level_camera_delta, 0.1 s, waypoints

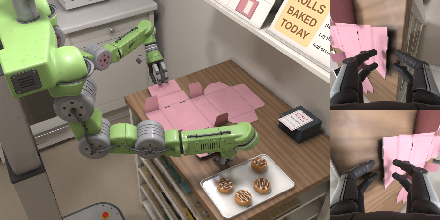R 164 1080 1023, -26 81 53, -35 -59 73, 39, tips 18 -30 148, 18 26 147, -18 26 147, -18 -25 147. L -56 1080 1482, 25 81 -53, -35 59 73, 40, tips 18 30 147, 18 -26 147, -18 -26 147, -18 27 147. Base. Camera 1973, -2 65 76, 100 3 0

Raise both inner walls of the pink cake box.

R499506507501500500497t500504499i500500500m500500500r500500500 L501506493500500499497t500496499i500500500m500500500r500499500 B501500500
